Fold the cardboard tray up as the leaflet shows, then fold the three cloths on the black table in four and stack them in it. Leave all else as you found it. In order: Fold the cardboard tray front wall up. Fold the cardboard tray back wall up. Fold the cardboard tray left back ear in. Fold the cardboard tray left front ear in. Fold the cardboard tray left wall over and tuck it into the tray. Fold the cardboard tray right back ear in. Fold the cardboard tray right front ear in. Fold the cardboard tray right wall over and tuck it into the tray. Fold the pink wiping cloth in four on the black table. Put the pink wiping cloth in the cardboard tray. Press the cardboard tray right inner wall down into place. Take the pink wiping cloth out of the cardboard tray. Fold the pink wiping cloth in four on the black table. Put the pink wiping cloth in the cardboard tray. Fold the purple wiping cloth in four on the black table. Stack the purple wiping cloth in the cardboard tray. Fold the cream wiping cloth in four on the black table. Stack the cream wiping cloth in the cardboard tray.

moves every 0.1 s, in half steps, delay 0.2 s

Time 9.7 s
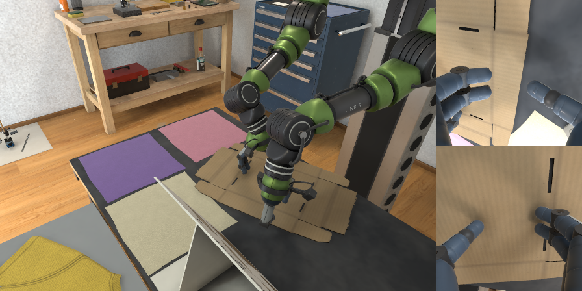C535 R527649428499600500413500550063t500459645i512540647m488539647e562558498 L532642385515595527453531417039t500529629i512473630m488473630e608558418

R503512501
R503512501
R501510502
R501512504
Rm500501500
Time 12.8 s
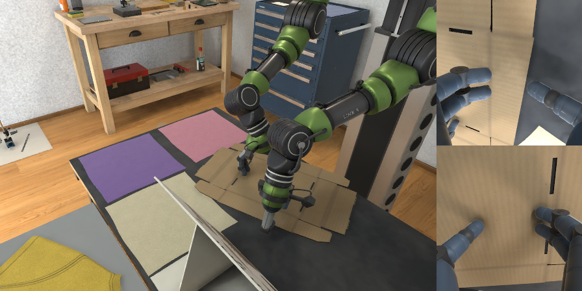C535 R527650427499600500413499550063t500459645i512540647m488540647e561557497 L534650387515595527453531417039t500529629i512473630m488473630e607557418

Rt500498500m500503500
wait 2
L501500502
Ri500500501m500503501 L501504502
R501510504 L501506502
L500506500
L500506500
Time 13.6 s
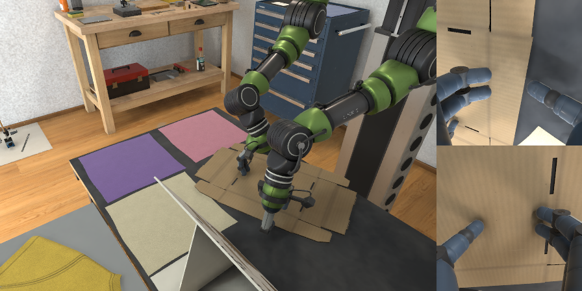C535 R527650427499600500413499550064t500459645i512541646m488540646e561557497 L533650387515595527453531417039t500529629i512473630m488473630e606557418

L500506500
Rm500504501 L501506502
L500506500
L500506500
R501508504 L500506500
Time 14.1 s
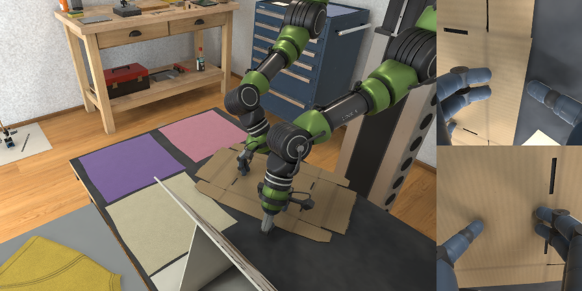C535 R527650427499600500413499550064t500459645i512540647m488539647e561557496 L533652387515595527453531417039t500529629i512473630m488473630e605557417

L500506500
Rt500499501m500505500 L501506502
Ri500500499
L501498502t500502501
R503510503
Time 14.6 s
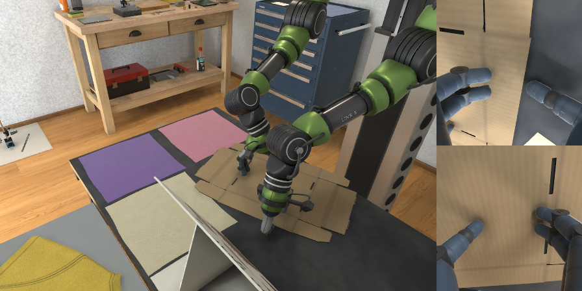C535 R527650427499600500413499550064t500459645i512540647m488539647e561557497 L533653386515595527453530417038t500528629i512473630m488473630e605556417

hold
R503510503500500500500m500502500 Lt500502501
Lt500502501
Ri500500501m500501501
Rt500498500m500500501 L503500501t500502501
L503500503
Rm500500501 L504500505t500502501
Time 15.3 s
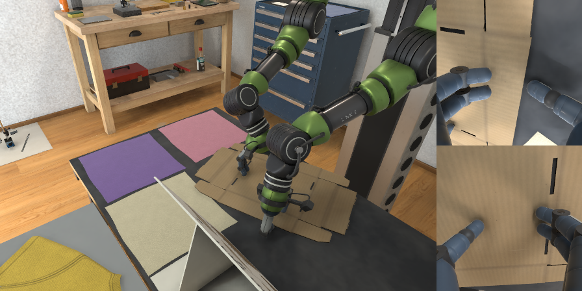C535 R527650427500600500413500550065t500459646i512540646m488542646e561557496 L533653387515595526453531417039t500529629i512473630m488473630e605556417

Rm500499501 L505502507
L507502508
L507502508
L507502508
Ri500501500m500499501 L505502509
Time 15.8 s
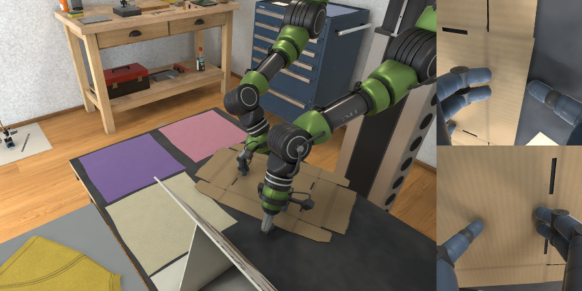C535 R527650427500600500413500550065t500459646i512539647m488541647e561557496 L534652387515595526453530417040t500530630i512473630m488473630e606557417

Rt500499500m500498501 L505502509502498499500
L505502509
L505502509
R503508503i500502500 L505502509t500500499
Rm500497500 L505504509t500499500
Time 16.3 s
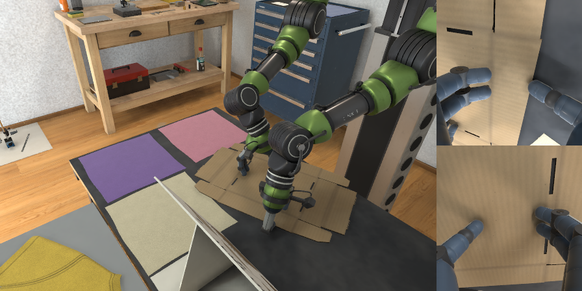C535 R527650427499600500413499550065t500458645i512539647m488541647e561557496 L535652389515595527453531417040t500530630i512473630m488473630e607558418

Ri500501500 Lt500499500
hold
Lt500498500
Ri500499500m500496500
R503510503
Rt500500501 Lt500497500
Rt500501500
L506502504
Rm500496501 L506500504
R503508503m500495501 L506496504t500497500
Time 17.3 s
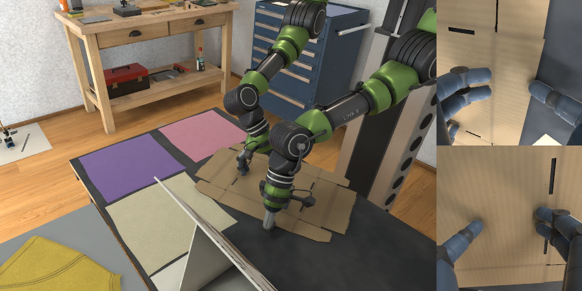C535 R526650427500600500413500550065t500458646i512540646m488541646e561557496 L535652389514595527453530417040t500530629i512473630m488473630e608558419

L504492505
L504490505t500496500
L504486505
L504484505t500495499
L505480507
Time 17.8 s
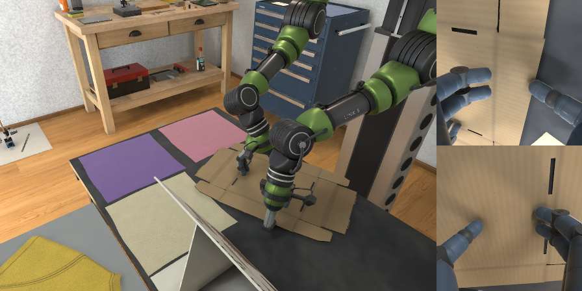C535 R526650427499600500413499550065t500458645i512540646m488541647e561557496 L535651389515595527453531417041t500531631i512473630m488473630e609558419

Rt500502500 L503480508t500499499
L503480508t500502500
R503510503m500495500 L505484507t500503500
L505484507
L505486507
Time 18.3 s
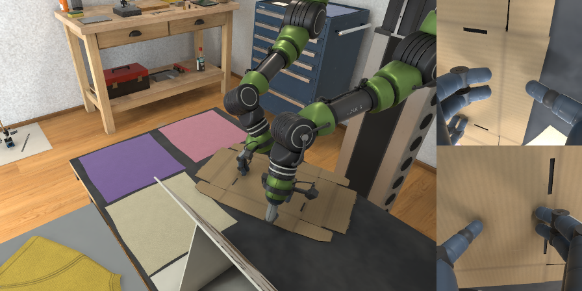C535 R526650427499600500413499550065t500458645i512540646m488540647e561557496 L536647391515595527453531417038t500528629i512473630m488473630e611560420

L505488507
L504492505
Rt500503501
Ri500501501
hold
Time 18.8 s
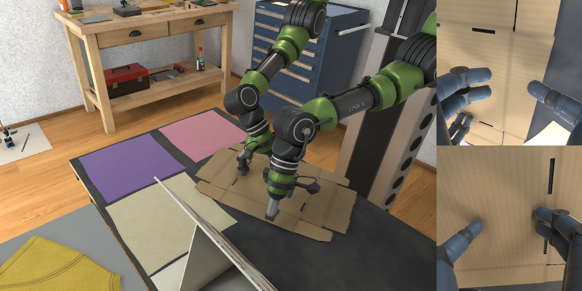C535 R526650427499600500413499550065t500458645i512540646m488540646e561557496 L537645392515595527453531417039t500529630i512473630m488473630e613561422

R503510503
hold
L497500499502500499500
R503510503 L493500492507500495500
L488502485512500492500
Rt500502500 L484504480516500490500
L483506481517500490500
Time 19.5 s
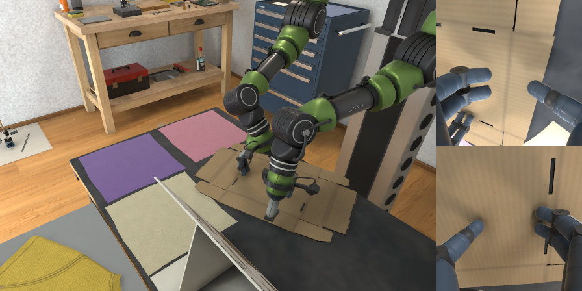C535 R527650427500600500413500550063t500459646i512540647m488539647e561557496 L536645391516594529454534418039t500529630i512473630m488473630e612560421

Rm500498501 L485508482518500491500
Ri500499500 L486510486517500490500
R503508503t500502499m500498500 L490512489517500490500
L491512493516500490500
Rm500499500 L494512494514500493500
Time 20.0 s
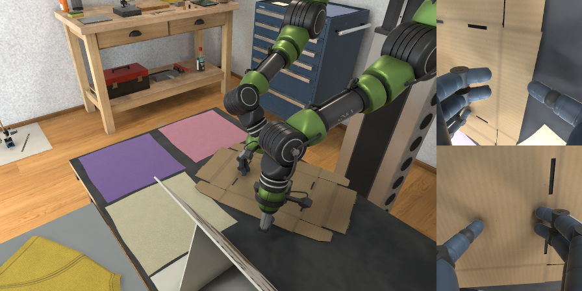C535 R527650427500600500413500550063t500459646i512540647m488539647e561557496 L533647388523588541457548423039t500529630i512473630m488473630e599553413

R503508503 L497508499511500496500
R503510503 L501502502506500498500
L505500502
Rt500500501m500500501
hold
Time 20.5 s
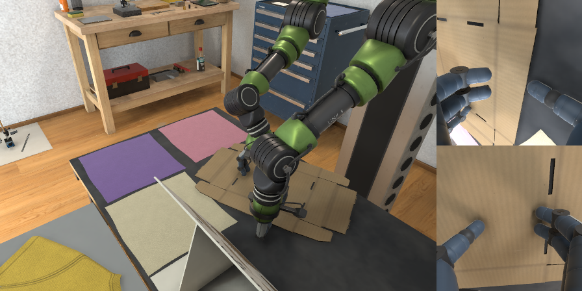C535 R527650427499600500413499550062t500460645i512540646m488538646e561557497 L532649387527583549459556428039t500529630i512473630m488473630e584538403

Rt500499501m500501501
hold
Rt500498500
hold
R503508503m500502500 L503500503
Rt500498500 L503502503
R503510503t500497501 Le485482493
Rm500503501 L503500501
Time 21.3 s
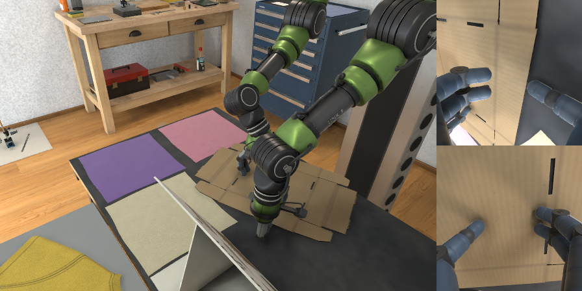C535 R527650427499600500413499550062t500460645i512540647m488538647e561557496 L532649387527583549459556428039t500529630i512473630m488473630e584538403

hold
Rt500496500
Rt500496500m500504501
hold
hold
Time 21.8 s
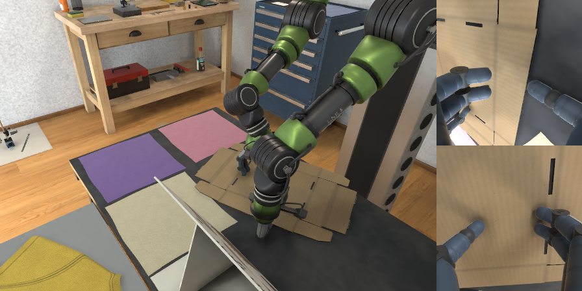C535 R526650427500600500413500550062t500460646i512540646m488539646e561557496 L532650387527583549459556428039t500529630i512473630m488473630e582536402

hold
Rm500505500
Le515520507
R503508503t500496500 Le529538515
Rm500505501 Le538552518
L503496501e536552517
Re501520504 Le531550516
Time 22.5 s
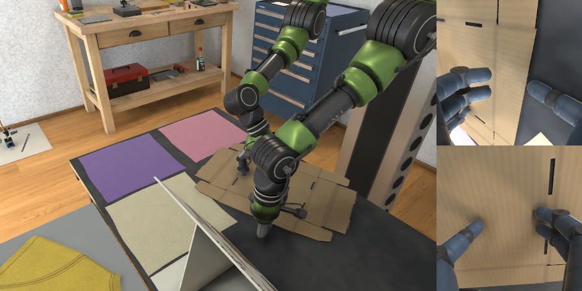C535 R526650427500600500413500550065t500459645i512540646m488541646e561558497 L532650387527583549459556428039t500529630i512473630m488473630e584539403

Rt500498501m500503501e501522504 Le526546512
Rt500499501e502526506 Le523544511
Rt500502500i500498500m500499500e502526506 Le518540508
Rt500507500i500494500m500495500e501524504 Le515536507
Rt500512498i500491499m500491499 Le510528505
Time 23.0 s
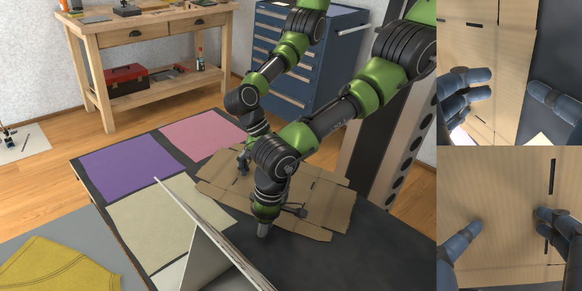C535 R527650427500600500413500550066t500457646i512540647m488541647e563563498 L532649387527583549459556428039t500529630i512473630m488473630e591550407

Rt500513498i500490499m500490499
R504510505t500508499i500495500m500493500 L503500501
Rt500500501i500500501m500497500 Le500504500
Rt500496501i500502501m500499501
Rt500494501i500503501m500500501
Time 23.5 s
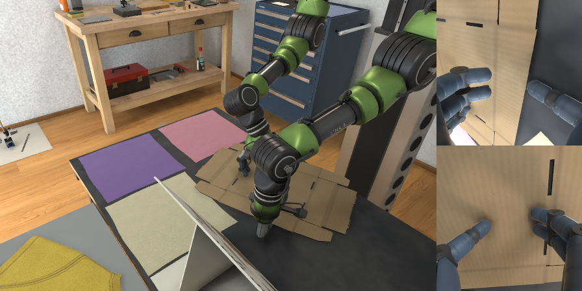C535 R526650427499600500413499550049t500469644i512534646m488537646e564567500 L532649387527583549459556428039t500529630i512473630m488473630e594557408

Rt500493501i500504501m500501501
R503510503i500504500
Rt500495500m500501500
R504512505i500504500
Rt500495501 L500502500
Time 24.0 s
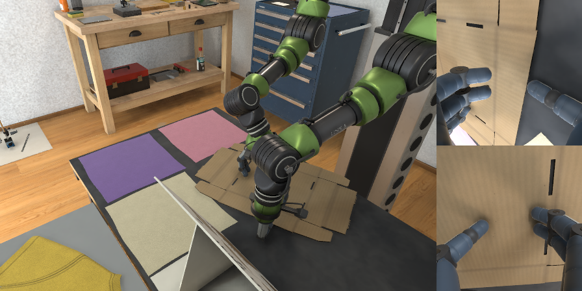C535 R526650427499600500413499550054t500465645i512535646m488537646e564568500 L532649387527583549459556428039t500529630i512473630m488473630e594557408

R504510505m500502501 L500504500
L500506500
Ri500503501 L501506502502500499500
L501506502
L501506502
L501506502
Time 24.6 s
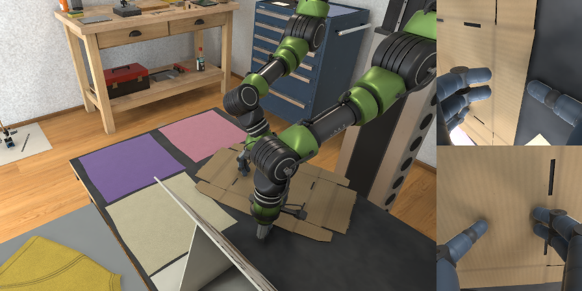C535 R526650427500600500413500550055t500464645i512536646m488537646e564568500 L532650387527583549459556428039t500529630i512473630m488473630e593556408

L503498501
hold
Lt500502501
L501498502t500502501
hold
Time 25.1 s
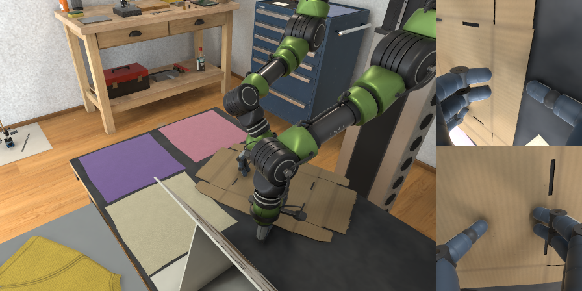C535 R526650427500600500413500550056t500464645i512537646m488537646e564568500 L532651387527583549459556428038t500528629i512473630m488473630e593556407

hold
Lt500502501
L503500503
Rt500496500 L505500507500502500500
L505500509
L505500509
L505500509501500497500
L505500509
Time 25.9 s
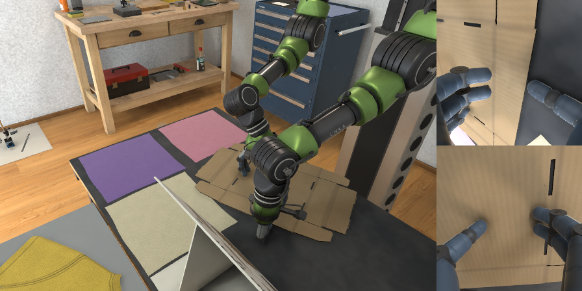C535 R526650427499600500413500550057t500463645i512537646m488537646e564568500 L532651388528583549459556428040t500529630i512473630m488473630e593557408

L505500509
L505502509
L505502509
L505502509502500499500
hold
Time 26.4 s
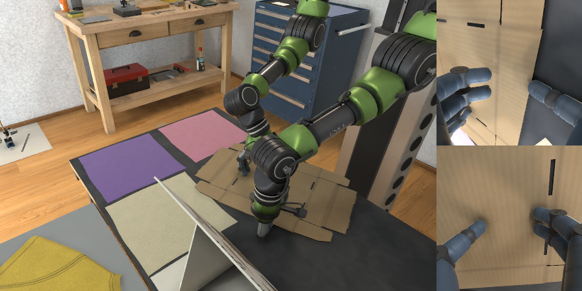C535 R526650427499600500413499550057t500462645i512537646m488537646e564568500 L533651389528582549459557429040t500529630i512473630m488473630e594557409

hold
L504502505
hold
Lt500500501
L505500507t500499500
hold
L505498507
L505496507
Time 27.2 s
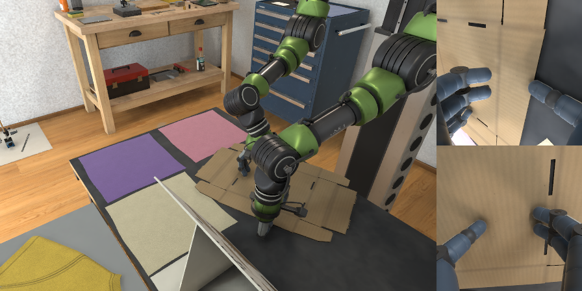C535 R526650427499600500413499550057t500463645i512537646m488538646e564568500 L533650389528582549459557429040t500530630i512473630m488473630e595558409

L505492507t500498500
L505492507
L505490507t500496499
hold
Lt500495499
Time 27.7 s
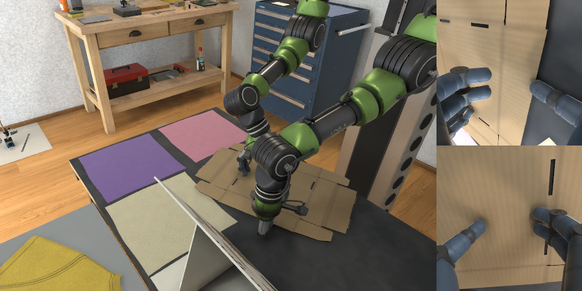C535 R526650427499600500413499550058t500462645i512537646m488538646e564568500 L533649390528582550459557429042t500532630i512473630m488473630e596559410

hold
Lt500494498
hold
Lt500493498
L502496506t500493498
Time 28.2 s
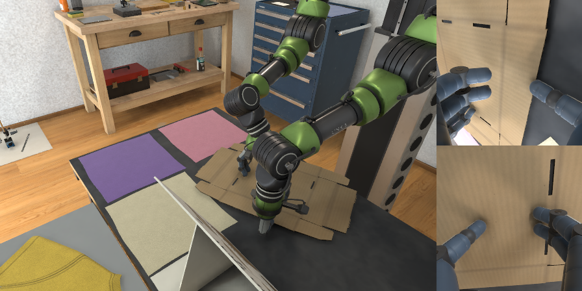C535 R527650427499600500413499549058t500462645i512537646m488538646e564568500 L534649390529582550460557429042t500531630i512473630m488473630e596559410

L502494506t500493498
L503490508
L502488506t500499500
L502486506t500503501
L504486505t500504501
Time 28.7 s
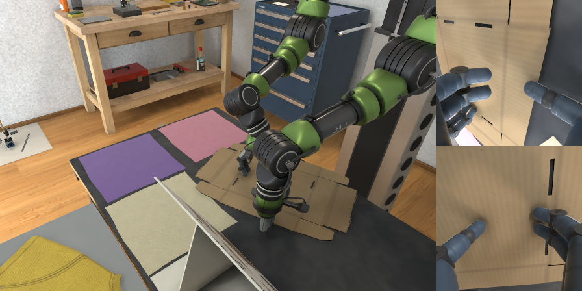C535 R527650427499600500413499550059t500462645i512537646m488538646e564568500 L534648391529582550460558429035t500525628i512473630m488473630e597560411

L505484507
L504484505
L503484508
L505488509
L505488509
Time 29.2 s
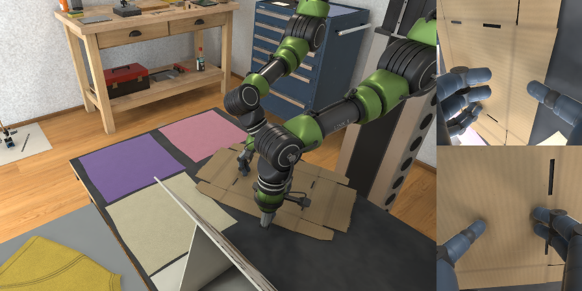C535 R527650427499600500413499550059t500462645i512537646m488538646e564568500 L534645392529582550459557429039t500528629i512473630m488473630e599561412

L505488509
L505488507
L505490509
hold
hold
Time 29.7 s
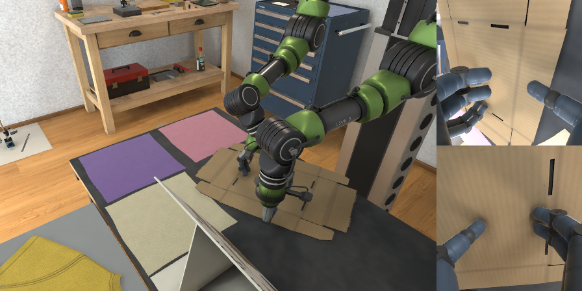C535 R527650427499600500413499550059t500462645i512537646m488538646e564568500 L535642393529582550459557429039t500529629i512473630m488473630e602563414

hold
L516494497500490500500
L530488494500480500500
L543484491500470500500
L546482492500468500500
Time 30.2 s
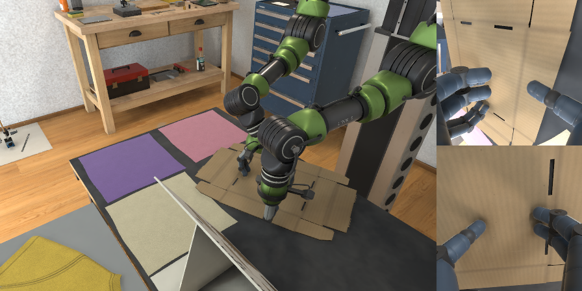C535 R527650427499600500413499550059t500462645i512537646m488538646e564568500 L537641394527582551462558428039t500529629i512473630m488473630e603564414

L548482491500468500500
L547484494500468500500
L545486495500466500500
L545488497502466499500
L544490497502466499500
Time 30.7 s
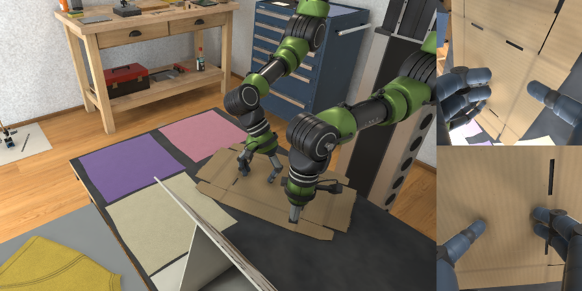C535 R527650427499600500413499550059t500462645i512537646m488538646e564568500 L546638392514582555479557421039t500529629i512473630m488473630e615569417

L545492501501466497500
L542494504499466498500
L543496506499466498500
L543498508500464500500
L543500508500464500500
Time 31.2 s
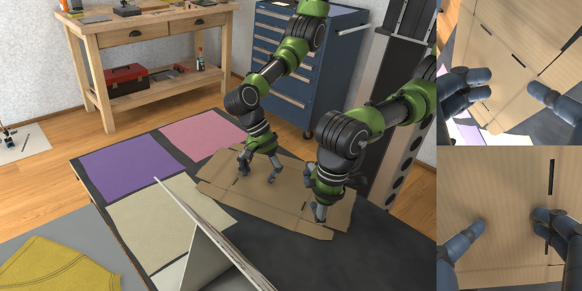C535 R527650427499600500413499550059t500462645i512537646m488538646e564568500 L555636392499582557501557418039t500529629i512473630m488473630e626573422

L544500510500464500500
L545500512500464500500
L547500513500462500500
L548500515500460500500
L548502515500460500500
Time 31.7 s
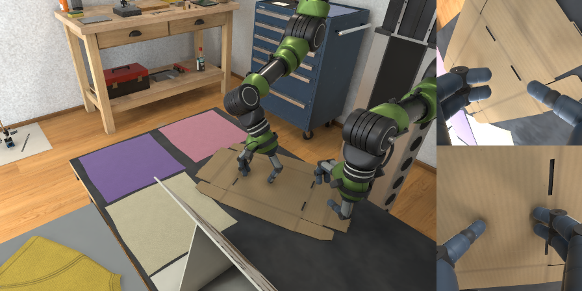C535 R527650427499600500413499550059t500462645i512537646m488538646e564568500 L564636393484582555523557421039t500529629i512473630m488473630e637575428

L548502515502460499500
L546502516502460499500
L546502516500460500500
L547502517500460500500
L547502517500458500500
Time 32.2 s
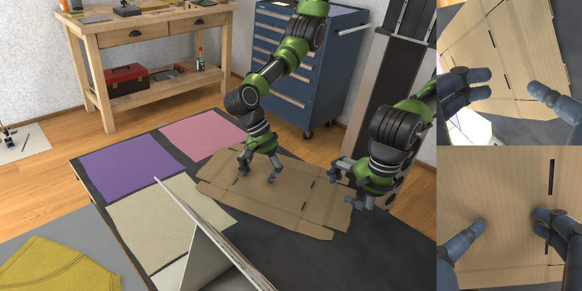C535 R527650427499600500413499550059t500462645i512537646m488538646e564568500 L574636396468582548546558432039t500529629i512473630m488473630e648575437

L543500519500458500500
L541502519500458500500
L539502520500458500500
L539502520500458500500
L535502520499458498500
